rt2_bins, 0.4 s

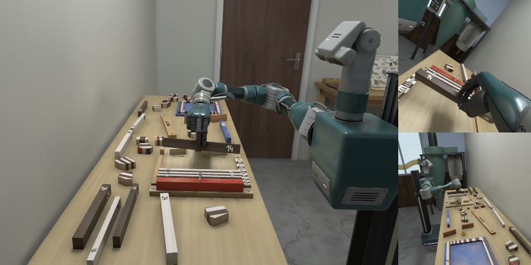R 428 -222 938, 3 37 -93, 12 92 37, 9, tips 15 34 124, 24 58 126, 6 58 125, -10 42 56, -22 42 51. Base. Camera 455 827 1316, -2 -95 -32, -100 1 3

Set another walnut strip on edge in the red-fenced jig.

0 131 154 93 134 127 150 255 128 128 128 128 128 128 128 128 128 128 128 128 128 128 128 128 128 128
